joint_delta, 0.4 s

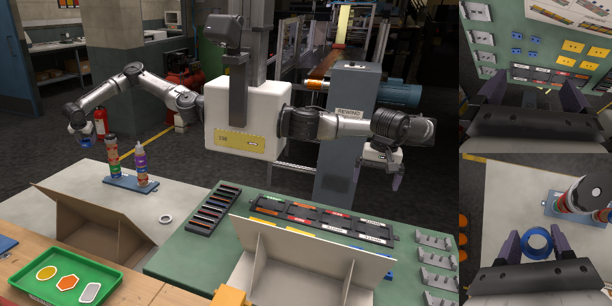R joints 61 116 -85 96 83 -86 -39, 121 -753 257, -39 -17 -90, -36 93 -1, 52. L joints 94 106 -70 133 105 -108 29, 250 480 405, 0 0 -100, 0 -100 0, 94. Torso joints 387. Base. Camera 1129 382 865, -83 -34 -44, -38 92 2

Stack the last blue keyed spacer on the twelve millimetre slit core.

R525581511629628414826490
